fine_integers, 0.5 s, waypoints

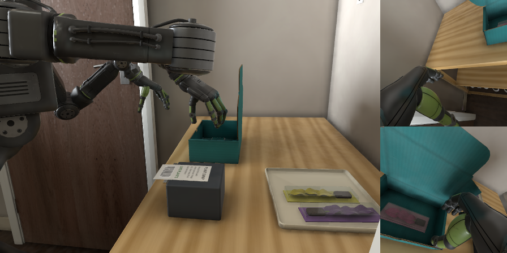R 495 -101 121, 7 8 -99, 68 -74 -1, 64, tips 15 7 125, 21 87 126, 4 86 125, -13 87 122, -28 89 109. L 454 270 94, 0 0 -100, -100 0 0, 96, tips 15 12 123, 21 -106 124, 4 -106 125, -13 -107 122, -28 -104 102. Base. Camera 91 -846 347, 41 87 -28, 90 -43 -3
49455,-10105,12094,-28773,-11175,-1500,6380,1477,744,12477,2057,8651,12564,368,8597,12493,-1275,8724,12193,-2795,8925,10924,45352,27000,9406,22194,-22200,-4,9600,1502,1195,12310,2112,-10564,12424,400,-10617,12530,-1257,-10692,12154,-2816,-10435,10223,0,0,0

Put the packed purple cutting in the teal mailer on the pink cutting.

45890,-20959,11838,-29083,-6251,-2849,6423,1484,666,12424,2053,8669,12564,371,8667,12494,-1273,8743,12194,-2755,8861,10952,45338,26989,9405,22206,-22205,-3,9600,1501,1194,12310,2112,-10562,12425,400,-10616,12531,-1258,-10692,12153,-2817,-10434,10224,-2,4,0
